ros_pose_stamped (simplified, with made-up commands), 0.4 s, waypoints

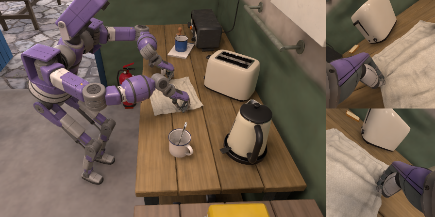R 682 -22 873, 2 1 -100, 86 52 3, 0, tips 17 42 121, 21 56 124, 4 57 124, -13 54 122. L 545 194 875, 1 0 -100, -87 -49 -1, 0, tips 14 -36 124, 17 -50 125, 6 -43 74, -10 -40 66. Camera 905 -933 1691, -25 71 -66, 95 32 -2
right_pose: {position: {x: 0.6823, y: -0.0216, z: 0.8734}, orientation: {x: 0.491, y: 0.871, z: 0.011, w: 0.008}}
right_gripper: {position: 0.0000}
right_thumb: {thumb_x: 0.0166, thumb_y: 0.0425, thumb_z: 0.1213}
right_index: {index_x: 0.0206, index_y: 0.0562, index_z: 0.1242}
right_middle: {middle_x: 0.0038, middle_y: 0.0565, middle_z: 0.1237}
right_ring: {ring_x: -0.0127, ring_y: 0.0544, ring_z: 0.1218}
left_pose: {position: {x: 0.5453, y: 0.1944, z: 0.8751}, orientation: {x: -0.862, y: 0.507, z: -0.003, w: 0.003}}
left_gripper: {position: 0.0000}
left_thumb: {thumb_x: 0.0143, thumb_y: -0.0363, thumb_z: 0.1245}
left_index: {index_x: 0.0170, index_y: -0.0496, index_z: 0.1250}
left_middle: {middle_x: 0.0065, middle_y: -0.0431, middle_z: 0.0737}
left_ring: {ring_x: -0.0101, ring_y: -0.0400, ring_z: 0.0662}

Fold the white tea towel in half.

right_pose: {position: {x: 0.6823, y: -0.0221, z: 0.8660}, orientation: {x: 0.491, y: 0.871, z: 0.006, w: 0.006}}
right_thumb: {thumb_x: 0.0177, thumb_y: 0.0546, thumb_z: 0.1173}
right_index: {index_x: 0.0206, index_y: 0.0449, index_z: 0.1205}
right_middle: {middle_x: 0.0047, middle_y: 0.0519, middle_z: 0.1226}
right_ring: {ring_x: -0.0127, ring_y: 0.0520, ring_z: 0.1217}
left_pose: {position: {x: 0.5504, y: 0.1982, z: 0.8731}, orientation: {x: -0.862, y: 0.507, z: -0.002, w: 0.002}}
left_gripper: {position: 0.0053}
left_thumb: {thumb_x: 0.0154, thumb_y: -0.0346, thumb_z: 0.1246}
left_index: {index_x: 0.0154, index_y: -0.0637, index_z: 0.1243}
left_middle: {middle_x: 0.0064, middle_y: -0.0431, middle_z: 0.0735}
left_ring: {ring_x: -0.0101, ring_y: -0.0401, ring_z: 0.0656}
